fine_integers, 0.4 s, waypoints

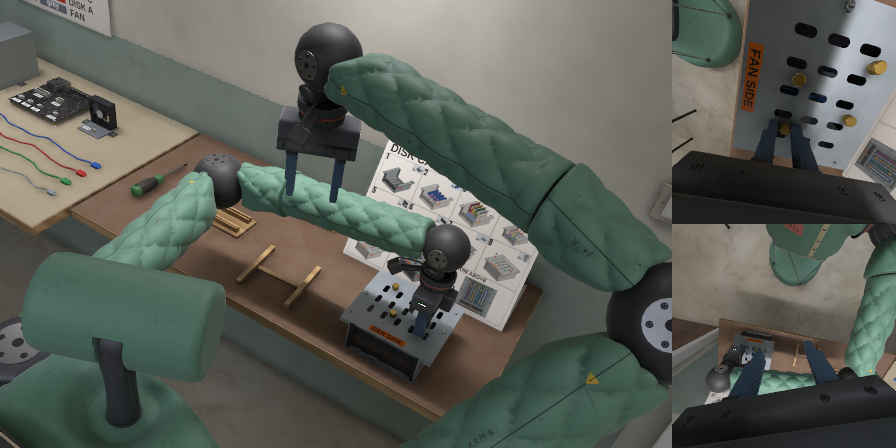R 430 -4 482, 0 0 -100, -47 88 0, 54. L 670 -159 95, 0 0 -100, 100 7 0, 20. Base. Camera -243 -410 1034, 70 37 -61, 55 -82 13
43008,-441,48218,7625,-30455,55,5419,66997,-15898,9530,-21360,-22980,36,1984,0,0,0

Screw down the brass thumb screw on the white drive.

42986,-499,48217,7664,-30495,40,5419,67149,-15775,9627,-9509,-29893,36,1984,-9,6,8
